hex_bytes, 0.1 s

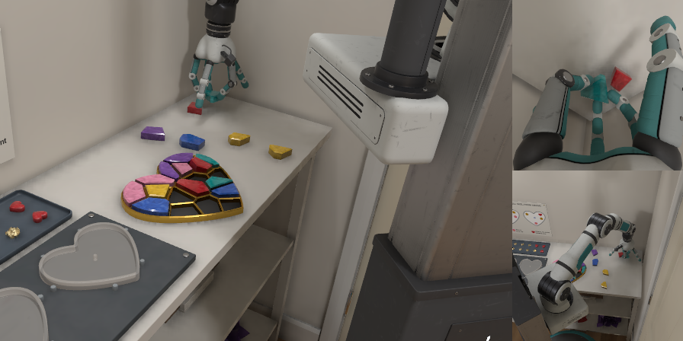R -52 483 1260, 0 100 1, -85 -1 53, 35, tips 0 -24 146, 101 -33 138, 14 20 147, -16 22 147, -102 -33 138. Base. Camera 535, 6 48 87, 99 -12 0

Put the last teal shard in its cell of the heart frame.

91B75D7E87FC7FC86EE008008008007E8808810800800800800800800800800800800800800
